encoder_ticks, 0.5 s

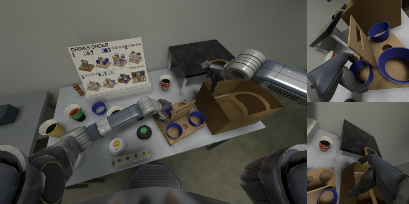R joints 66 94 -92 110 60 -67 63, 502 -281 286, 0 0 -100, 98 -21 0, 96, tips 15 -12 123, 23 106 124, 6 106 126, -10 40 66, -21 39 59. L joints 23 37 -83 92 24 -59 20, 441 -65 92, 3 -1 -100, -70 71 -2, 81, tips 15 2 124, 24 -93 125, 6 -94 125, -11 -43 56, -22 -42 51. Torso joints 671. Base. Head 0 56. Camera 105 -2 720, 56 0 -83, 0 -100 0
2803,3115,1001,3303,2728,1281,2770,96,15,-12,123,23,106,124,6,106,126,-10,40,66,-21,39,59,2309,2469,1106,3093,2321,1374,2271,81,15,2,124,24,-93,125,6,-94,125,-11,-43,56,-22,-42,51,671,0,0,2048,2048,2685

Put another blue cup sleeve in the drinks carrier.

2806,3169,1055,3294,2815,1256,2735,96,15,-13,123,23,106,124,6,106,125,-10,40,66,-21,39,59,2312,2475,1097,3093,2323,1377,2279,96,15,13,123,24,-105,124,6,-106,125,-11,-42,58,-22,-42,54,672,0,0,2048,2048,2685
